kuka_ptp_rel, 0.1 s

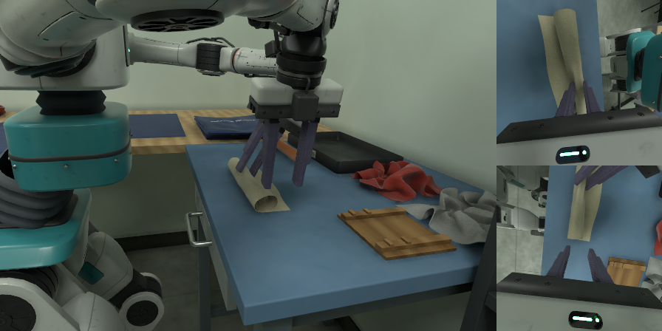R joints 106 68 -102 121 -76 80 -35, 384 -242 896, 1 21 -98, 100 -5 0, 45. L joints 85 -5 -89 60 -70 103 -26, 380 -58 853, -48 3 -87, -87 5 49, 20. Torso joints 289. Base. Camera 163 -715 1087, 30 90 -31, 95 -31 3

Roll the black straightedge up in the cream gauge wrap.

R: PTP_REL {A1 -0.01, A2 -0.01, A3 0.02, A4 0.33, A5 -0.07, A6 -0.05, A7 0.36}
R: GRIP(49.0)
L: PTP_REL {A1 -0.78, A2 -1.54, A3 0.04, A4 -4.25, A5 1.19, A6 2.14, A7 -1.98}
L: GRIP(10.7)
